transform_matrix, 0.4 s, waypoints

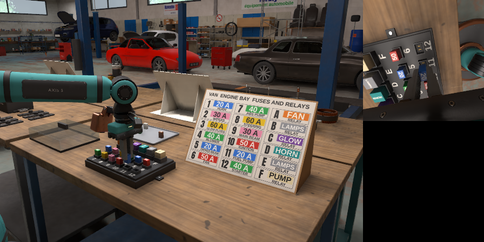R 418 -211 89, 0 0 -100, -100 -3 0, 13. Base. Camera -164 -961 483, 72 63 -28, 65 -76 -1
matrix: 0.033 -0.999 0.003 0.418 -0.999 -0.032 0.002 -0.211 -0.002 -0.003 -1.000 0.089; gripper: 0.013
base: 0.000 0.000 0.000

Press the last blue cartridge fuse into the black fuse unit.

matrix: 0.036 -0.999 0.001 0.418 -0.999 -0.036 0.002 -0.211 -0.002 -0.001 -1.000 0.087; gripper: 0.000
